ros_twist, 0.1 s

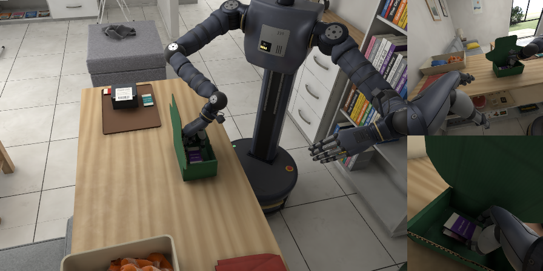R 601 -97 44, 15 14 -98, 70 -72 0, 25, tips 15 19 124, 15 74 125, 7 45 63, -10 43 56, -22 42 51. L 562 361 264, -18 -47 -86, -81 57 -14, 96, tips 15 12 123, 21 -106 124, 4 -106 125, -13 -107 122, -28 -104 102. Base. Camera 1366 372 927, -65 -36 -67, -51 86 3

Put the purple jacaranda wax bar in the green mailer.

right_twist: {linear: {x: -0.002, y: 0.003, z: 0.001}, angular: {x: 0.06, y: 0.06, z: 0.00}}
right_gripper: {position: 0.010}
right_thumb: {thumb_x: 0.000, thumb_y: 0.000, thumb_z: 0.000}
right_index: {index_x: 0.000, index_y: 0.000, index_z: 0.000}
right_middle: {middle_x: 0.000, middle_y: 0.000, middle_z: 0.000}
right_ring: {ring_x: 0.000, ring_y: 0.000, ring_z: 0.000}
right_little: {little_x: 0.000, little_y: 0.000, little_z: 0.000}
left_twist: {linear: {x: 0.000, y: 0.000, z: 0.000}, angular: {x: 0.00, y: 0.00, z: 0.00}}
left_gripper: {position: 0.096}
left_thumb: {thumb_x: 0.000, thumb_y: 0.000, thumb_z: 0.000}
left_index: {index_x: 0.000, index_y: 0.000, index_z: 0.000}
left_middle: {middle_x: 0.000, middle_y: 0.000, middle_z: 0.000}
left_ring: {ring_x: 0.000, ring_y: 0.000, ring_z: 0.000}
left_little: {little_x: 0.000, little_y: 0.000, little_z: 0.000}
cmd_vel: {linear: {x: 0.000, y: 0.000}, angular: {z: 0.00}}
